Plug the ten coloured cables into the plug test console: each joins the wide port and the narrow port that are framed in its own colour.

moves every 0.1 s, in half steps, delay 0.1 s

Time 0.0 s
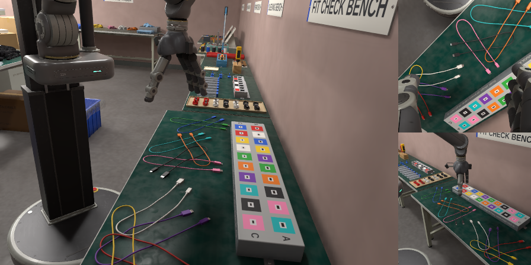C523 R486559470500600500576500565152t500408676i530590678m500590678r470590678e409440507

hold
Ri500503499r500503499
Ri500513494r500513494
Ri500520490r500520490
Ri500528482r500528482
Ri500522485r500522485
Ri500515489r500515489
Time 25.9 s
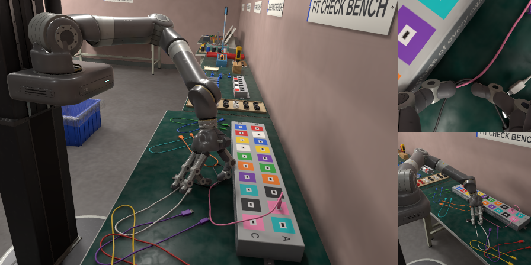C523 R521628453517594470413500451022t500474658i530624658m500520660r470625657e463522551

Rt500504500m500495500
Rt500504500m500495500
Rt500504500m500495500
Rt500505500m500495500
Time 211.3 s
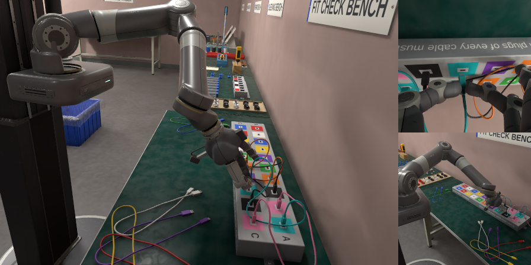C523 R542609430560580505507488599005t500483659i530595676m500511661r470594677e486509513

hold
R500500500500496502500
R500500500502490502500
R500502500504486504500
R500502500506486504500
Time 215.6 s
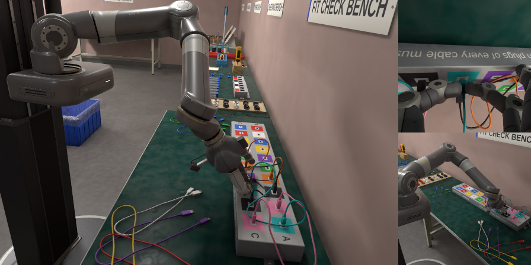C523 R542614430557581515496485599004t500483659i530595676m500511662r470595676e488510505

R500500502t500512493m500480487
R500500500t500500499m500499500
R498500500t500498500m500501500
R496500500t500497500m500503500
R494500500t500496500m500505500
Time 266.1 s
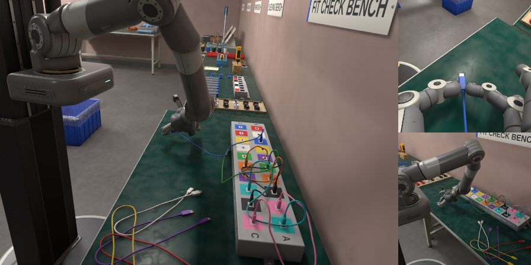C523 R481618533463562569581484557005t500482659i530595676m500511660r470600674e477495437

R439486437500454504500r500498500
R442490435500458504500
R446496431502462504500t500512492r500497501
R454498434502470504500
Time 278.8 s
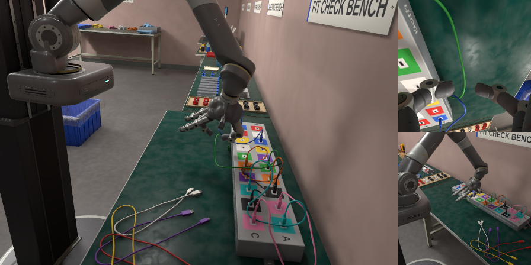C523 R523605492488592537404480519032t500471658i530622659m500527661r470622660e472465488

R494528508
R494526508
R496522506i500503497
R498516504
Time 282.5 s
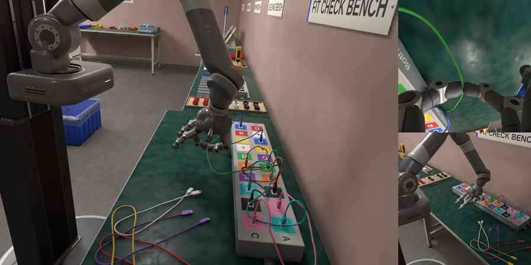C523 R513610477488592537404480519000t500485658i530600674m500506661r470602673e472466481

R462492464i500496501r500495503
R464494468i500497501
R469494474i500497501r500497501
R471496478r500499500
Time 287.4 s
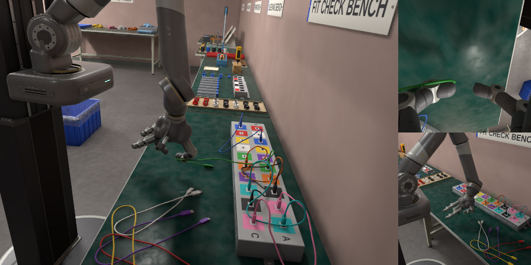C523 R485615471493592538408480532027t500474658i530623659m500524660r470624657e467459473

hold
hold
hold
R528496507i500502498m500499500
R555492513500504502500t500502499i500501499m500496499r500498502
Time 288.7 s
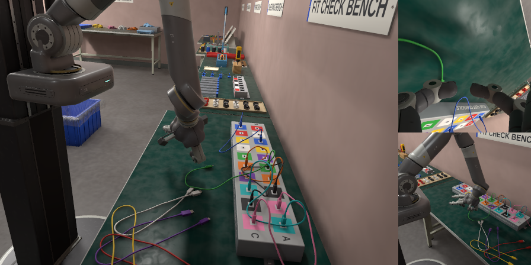C523 R500611475507582557451453574018t500477657i530618662m500519658r470622660e469464464

R506498502525562523500i500503497
R506498502527562523500i500503497
R504498502527560523500i500503497
R504498502525558523500i500506495
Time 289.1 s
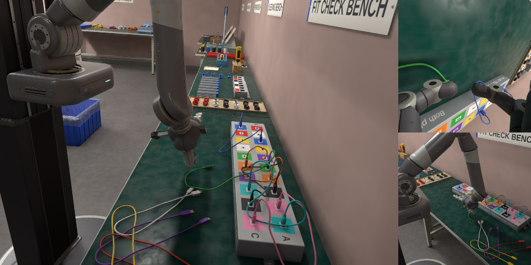C523 R502611476523573564499434575021t500476658i530619662m500521660r470625657e468466455

R504500504527558523500
R506502504527560523500i500504497
R506502502527560523500i500503497
R504502504529560520500
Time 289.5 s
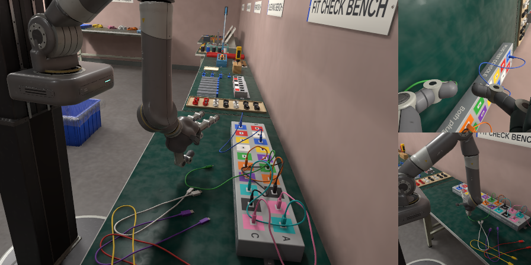C523 R504610476540566564543425550021t500476658i530623658m500521660r470625657e466468446

R506504504529558520500
R510506499529558518500
R512510499531560518500
R514512499531560518500e498528466
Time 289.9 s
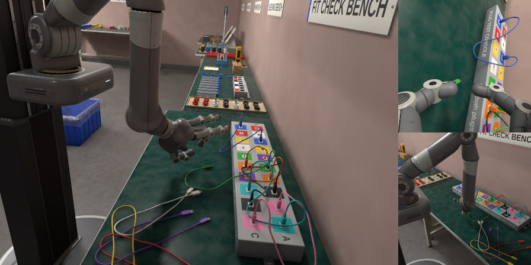C523 R507612476560560553571429500021t500476658i530625657m500521660r470625657e463472434

R516514501531560516500e502532470
R518516503531560512500e504540466
R516518503531560510500
R516518505531562510500
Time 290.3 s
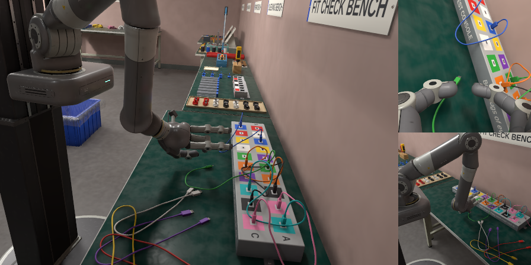C523 R510614476572557539569442456022t500476658i530625657m500521660r470625657e463478429

R515518511528562509500
R513518515528562505500
R509516516528564503500e516598469
R505514516526564501500
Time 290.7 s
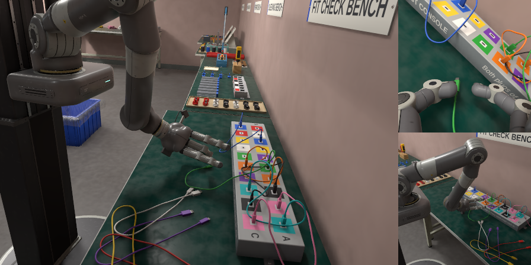C523 R514618478581556515541462417022t500476658i530625657m500521660r470625657e465493421

R499512516524560497500e511628475
R493510514520556495500e520614497
R480504507514542495500e512590503
R472500503508524494500e497570490
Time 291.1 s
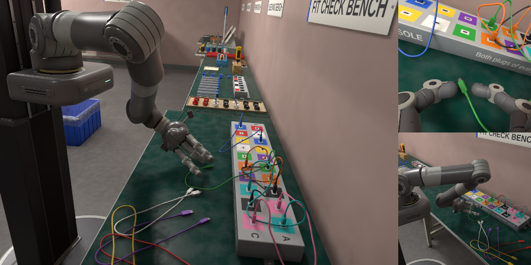C523 R513621480582556487498480402022t500476658i530625657m500521660r470625657e468516417

R480498499504512496500
hold
hold
hold
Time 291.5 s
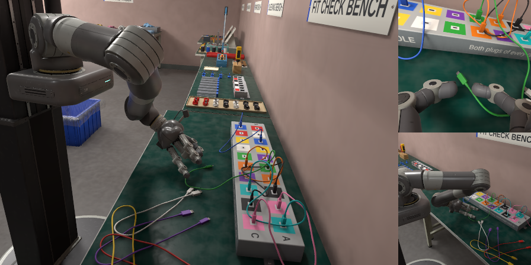C523 R509621480581555479485484402022t500476658i530625657m500521660r470625657e468526415

R510504495498490500500
R520508493498482500500
R520508491500476500500
R516506491502470502500
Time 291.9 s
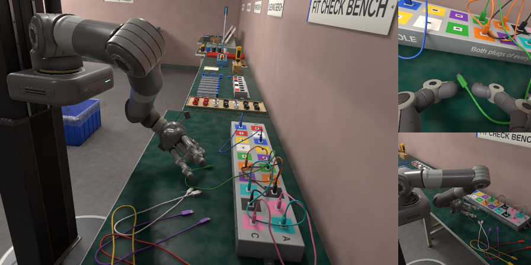C523 R512622479583555486494483402022t500476658i530625657m500521660r470625657e468517417

R514506493500468502500
R512508495500466500500
R508508494500470500500
R504506494500474500500
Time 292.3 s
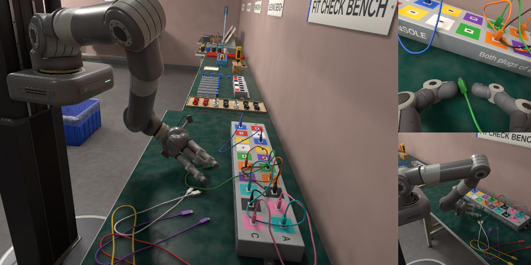C523 R515624478584554506518483403022t500476658i530625657m500521660r470625657e467504418

R504510496500480500500
R506514496500486498500
R504516500
R500514500
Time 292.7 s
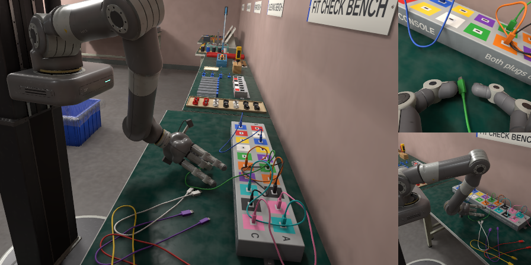C523 R516627478583554517531483406022t500476658i530625657m500521660r470625657e467504418

R500506500
hold
hold
Rt500504500m500496500
Rm500495500
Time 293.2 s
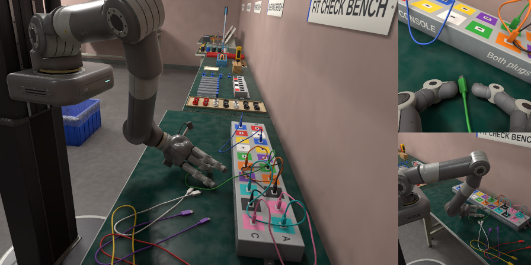C523 R516628478582554518531483406021t500477657i530625657m500521660r470625657e467504418

Rt500505500
Rm500495500
Rt500503500m500495500
Rt500503500m500495500
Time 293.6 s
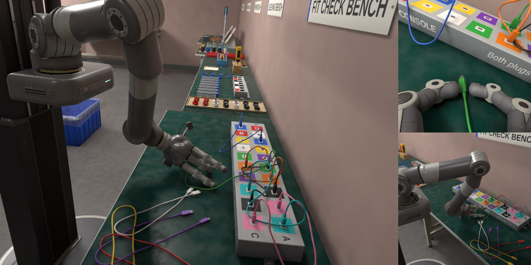C523 R516628478582554518531483406013t500480658i530625657m500517660r470625657e467504418

R500502498t500504500m500495500
Rt500504500m500495500
Rt500500499m500498499
Rt500502498i500496503m500495497r500496503
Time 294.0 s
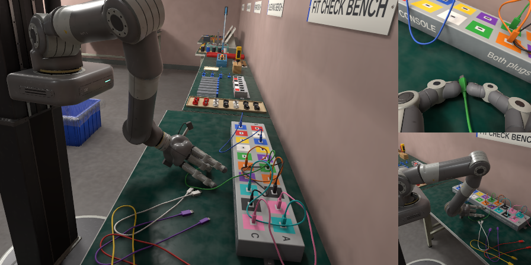C523 R516628478582554518531483406007t500482658i530625657m500513661r470625657e467504418

Rt500504497i500493506m500493495r500493506
Ri500493506m500493495r500493506
Rt500506497i500492506m500492495r500492506
Ri500492506r500492506
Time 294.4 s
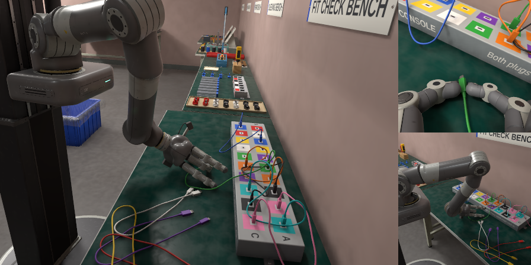C523 R516628478583554518531483406007t500482658i530618662m500512660r470619662e467504418

Ri500492506m500492496r500492506
Ri500492505r500492505
Ri500492505r500492505
Rt500504498i500495503m500494497r500495504
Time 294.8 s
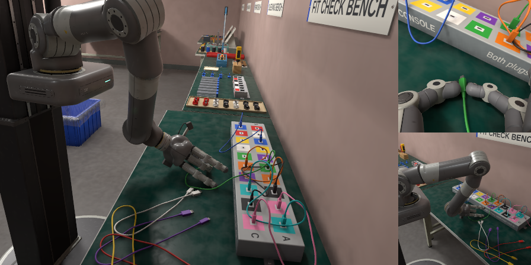C523 R516628478583554517531483406007t500482658i530610668m500512660r470615665e467504418

Rt500501499i500502499m500498499r500499501
Rt500499500i500505497m500501500r500501500
Rt500498500i500505497m500502500r500501499
Rt500496500m500504500
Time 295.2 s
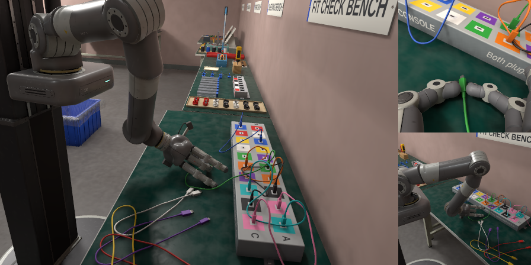C523 R516628478583554517531482406007t500482658i530608669m500512660r470615665e467504418

Rt500494500m500505500r500501499
Rt500492501i500507495m500508500r500504497
Rt500492501i500510492m500506500r500506495
Rt500493501i500511491r500510491
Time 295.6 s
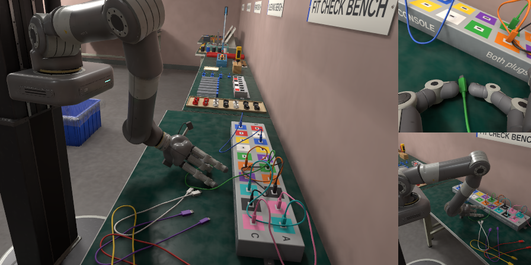C523 R516628477583554517531482406016t500478658i530612667m500518660r470615665e467504418

Ri500508493r500510491
Ri500505496r500510491
Rt500496501i500503498r500505496
R500500502r500504496
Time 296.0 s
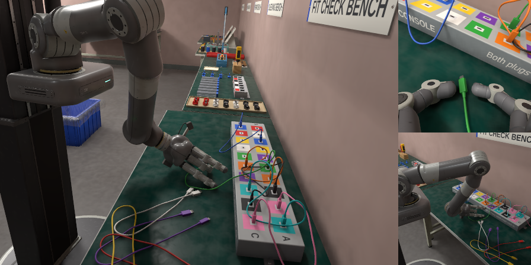C523 R516628478582554518531483406024t500474657i530623658m500521660r470622660e467504418

Rt500497501r500501498
R498496500r500501499
R488486499t500499501
R478476495t500502500
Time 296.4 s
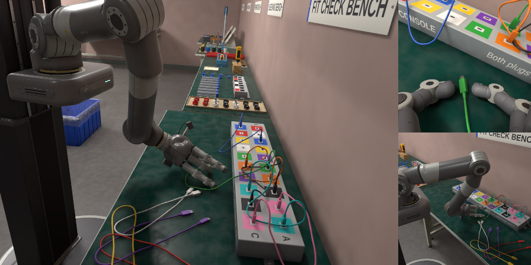C523 R516627478582554518531483406026t500472658i530625657m500521660r470624657e467504418

R472472493t500504500
R474474495
R486484497t500503500
hold
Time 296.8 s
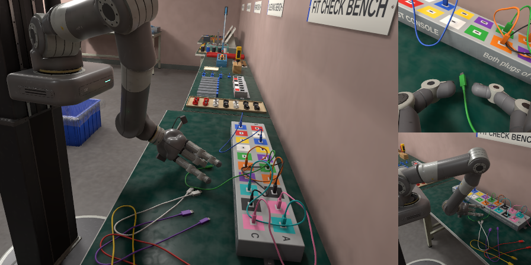C523 R510621477583554517531483406023t500475658i530625657m500521660r470625657e463498416

hold
hold
hold
R512506501
R522512505500502502500
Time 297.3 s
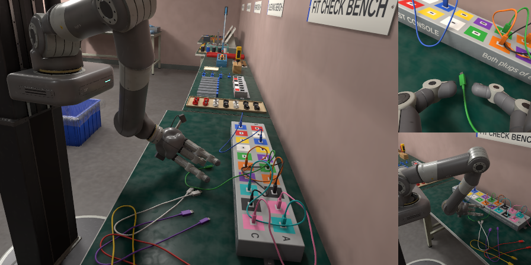C523 R510621476583554517531483406022t500476658i530624657m500521660r470625657e463498416

R524516505500504502500e519510517
R522518503500506500500e519516513
R514520503e512522505
R508518502e508520502
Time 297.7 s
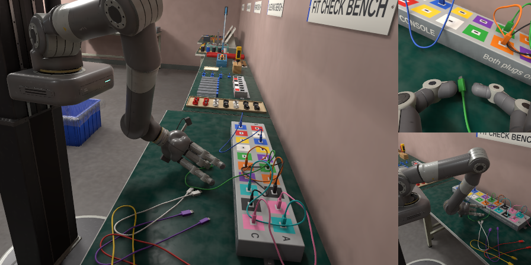C523 R515624477583554515528483406022t500476658i530624657m500521660r470625657e466501419

R502516500e504514496
R500512500
hold
R500504498
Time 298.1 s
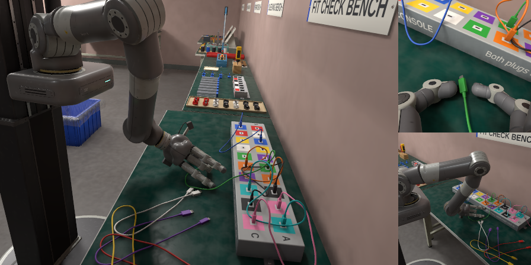C523 R516628478583554515528484405022t500476658i530624657m500521660r470625657e467505418

hold
Rt500503500m500496500
Rt500504500m500495500
Rm500495500
Rt500505500m500495500
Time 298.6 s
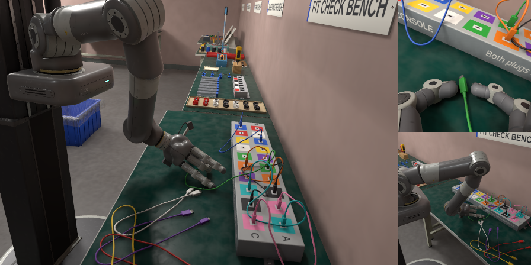C523 R516628478583554515528484405019t500477658i530624657m500519660r470625657e467505418

R500504498498500500500m500495500
Rt500504500m500495500
Rt500505499m500495500
Rt500505499m500501500
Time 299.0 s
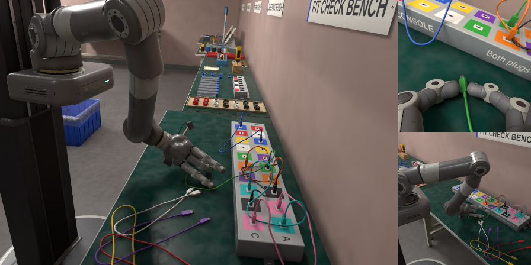C523 R516628478582555515528484405010t500480659i530624657m500513660r470625657e467505418

Rt500505499m500501500
Rt500501499m500497499r500499501
Rt500502498i500498502m500493497r500496503
Rt500503497i500493506m500490495r500493506
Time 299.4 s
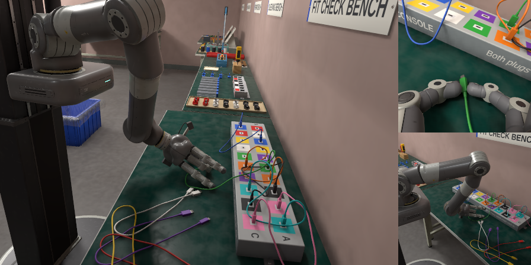C523 R516628478582555515528484405007t500483659i530624657m500514660r470625657e467505418

R500502498i500491508r500493506
Rt500505497i500491507r500492506
Ri500491506m500491496r500492506
Ri500493505r500492506
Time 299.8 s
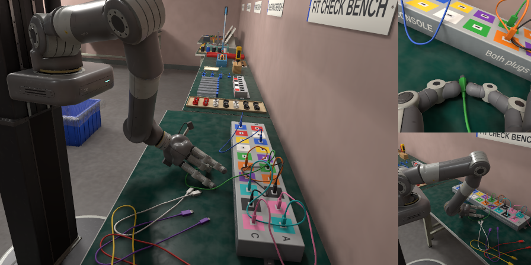C523 R516628477582555515528484405007t500482658i530616664m500512660r470619662e467505418

Rr500492506
R500498502t500507496m500489494
R500476502t500512493i500505497m500482489r500492506
R502448502500498500500t500517489i500504497m500475483r500492505
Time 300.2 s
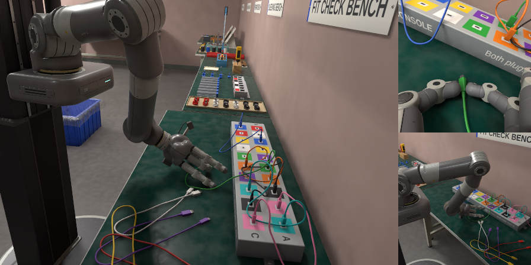C523 R516628477583555514528483405007t500481659i530606672m500512660r470615665e467504419

R506424504494486498500t500516490i500502498m500477485r500493505
R510414505486470497500t500513492i500498501m500482489r500492505
R510416505478458493500t500510494i500493504m500487493r500492504
R510422507469450490500t500512493i500492504m500486492r500498501e467384562
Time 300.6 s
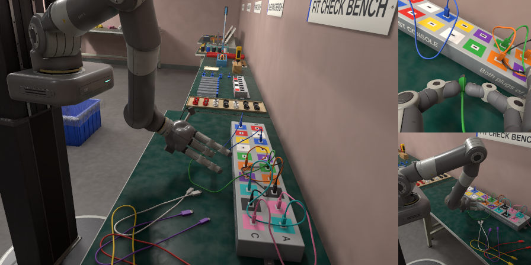C523 R518613478581555521538478410006t500481659i530608670m500511660r470606672e463485423

R513432511461450488500t500513491i500494503m500483490r500499500e472398572
R515438513457452488500t500515490i500496502m500481488r500497501e470412572
R515444513453454488500t500516489i500495502m500479486r500497501e470422576
R515450511449458487500t500518488m500476485r500497501e472430582
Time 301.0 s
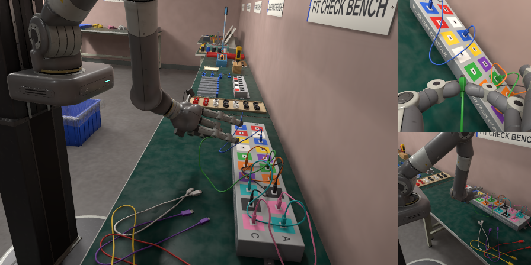C523 R520597481575556535564452440006t500481659i530601674m500511660r470601674e456462438

R517456515445462487500t500519487m500475484r500496501
R517460517443466491500i500497501
R515466515444472493500r500497501
R515472515442476495500
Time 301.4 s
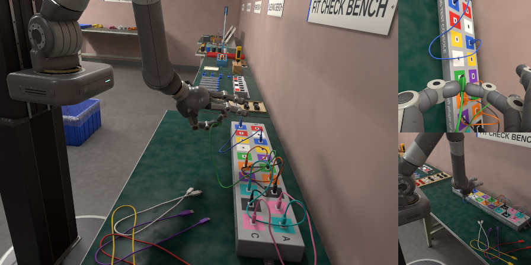C523 R523587484570564532570430487006t500481660i530596676m500510660r470595676e449447457

R515480513448480499500
R513486511456486502500
R508490508460490504500
R508492508464490504500m500477485
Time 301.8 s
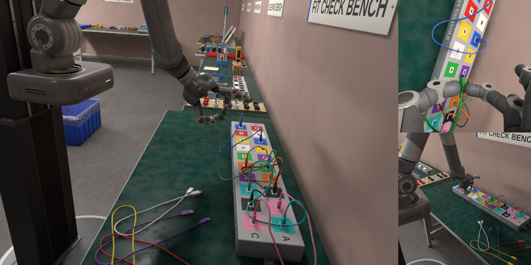C523 R527582487567573514568433529006t500481660i530594676m500510659r470594676e442440478

R510496505470492504500
R508500504474496505500
R508502504474496505500t500519486m500479487
R508500506474494505500
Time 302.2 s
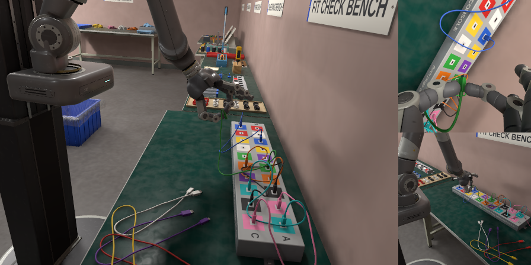C523 R528581488563577502568444547006t500481660i530594676m500510659r470594676e441439491

R508502504476496505500t500520485m500477486
R510504501476498507500
R512506503474496509500
R512508503474496507500
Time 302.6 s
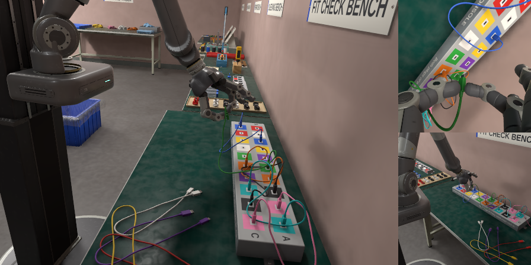C523 R530582488560580491568455558006t500481660i530594676m500510659r470594676e440441502

R512510501476498507500
R512508501476498507500
R522524501474498509500
R536546496473498511500
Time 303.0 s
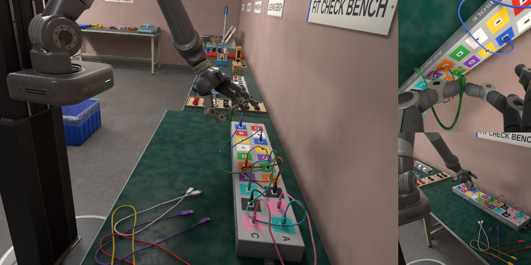C523 R533584488555580478568471567006t500481660i530594676m500510659r470594676e439448521

R544564492475498511500t500518486i500498501m500481489r500498501
R545578484484500505500t500515489i500496502m500486493r500496502
R541584478i500498501m500485493r500498501
R533574478500500500500t500517487i500501500m500482490r500500501
